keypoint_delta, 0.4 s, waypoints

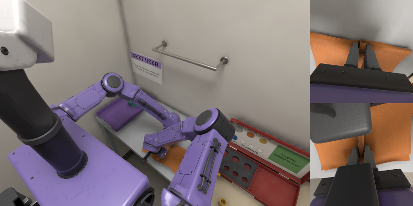R -17 821 460, 18 95 24, 79 0 -62, 18. L 40 824 530, 0 100 0, 79 0 -61, 18. Base. Camera 1638, -5 68 73, 100 7 0

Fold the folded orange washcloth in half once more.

R511503494507500493493500504 L510502493489500508510500492 B500500500
